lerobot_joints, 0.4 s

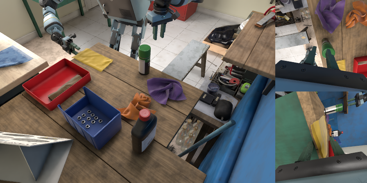R joints 69 50 -79 95 -8 30 -33, 476 -94 2, 23 96 -13, 3 12 99, 52. L joints 133 69 -88 94 97 -106 78, 484 450 254, 1 0 -100, 79 -62 1, 30. Torso joints 401. Base. Camera 1253 670 750, -60 -26 -75, -39 92 -1
{"right_j1.pos": 69.4, "right_j2.pos": 50.0, "right_j3.pos": -79.0, "right_j4.pos": 95.4, "right_j5.pos": -8.1, "right_j6.pos": 30.3, "right_j7.pos": -32.7, "right_grip.pos": 47, "left_j1.pos": 132.6, "left_j2.pos": 69.2, "left_j3.pos": -87.6, "left_j4.pos": 94.1, "left_j5.pos": 96.7, "left_j6.pos": -105.8, "left_j7.pos": 77.7, "left_grip.pos": 27, "t1.pos": 401.1, "forward.pos": 0.0, "left.pos": 0.0, "turn_left.pos": 0.0}

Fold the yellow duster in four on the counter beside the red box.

{"right_j1.pos": 69.6, "right_j2.pos": 48.6, "right_j3.pos": -79.2, "right_j4.pos": 95.0, "right_j5.pos": -8.5, "right_j6.pos": 29.2, "right_j7.pos": -32.4, "right_grip.pos": 47, "left_j1.pos": 132.6, "left_j2.pos": 69.2, "left_j3.pos": -87.6, "left_j4.pos": 94.1, "left_j5.pos": 96.7, "left_j6.pos": -105.8, "left_j7.pos": 77.7, "left_grip.pos": 27, "t1.pos": 401.1, "forward.pos": 0.1, "left.pos": -0.2, "turn_left.pos": 0.0}
